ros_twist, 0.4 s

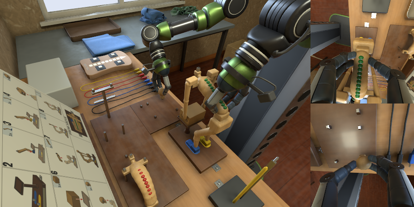R 384 -174 49, -2 17 -98, 13 -98 -17, 25, tips 0 -20 144, 12 21 146, -12 22 146. L 367 143 231, -7 -15 -99, 99 10 -9, 27, tips 0 21 143, 12 -21 145, -12 -25 146. Base. Camera 669 382 558, -30 -66 -69, -92 40 2

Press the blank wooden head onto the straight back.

right_twist: {linear: {x: -0.001, y: 0.000, z: 0.025}, angular: {x: 0.00, y: 0.00, z: 0.00}}
right_gripper: {position: 0.010}
right_thumb: {thumb_x: 0.000, thumb_y: 0.005, thumb_z: -0.003}
right_index: {index_x: 0.000, index_y: -0.007, index_z: -0.003}
right_middle: {middle_x: 0.000, middle_y: -0.006, middle_z: -0.003}
left_twist: {linear: {x: 0.000, y: 0.000, z: 0.000}, angular: {x: 0.00, y: 0.00, z: 0.00}}
left_gripper: {position: 0.012}
left_thumb: {thumb_x: 0.000, thumb_y: 0.000, thumb_z: 0.000}
left_index: {index_x: 0.000, index_y: 0.000, index_z: 0.000}
left_middle: {middle_x: 0.000, middle_y: 0.000, middle_z: 0.000}
cmd_vel: {linear: {x: 0.000, y: 0.000}, angular: {z: 0.000}}
